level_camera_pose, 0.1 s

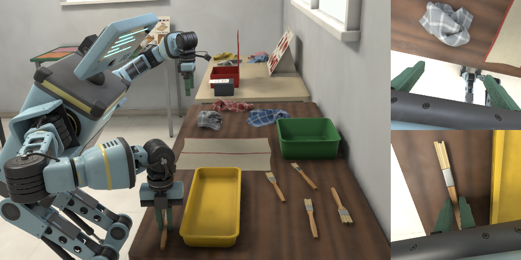R -118 632 954, 0 100 0, 100 0 -2, 13. L -51 465 1728, 0 100 0, -12 0 -99, 110. Base. Camera 645, -2 35 93, 100 6 0
R470658489500600500600500498013 L487616682500600500488500401110 B500500500

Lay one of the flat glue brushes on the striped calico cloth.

R470657489500600500600500498009
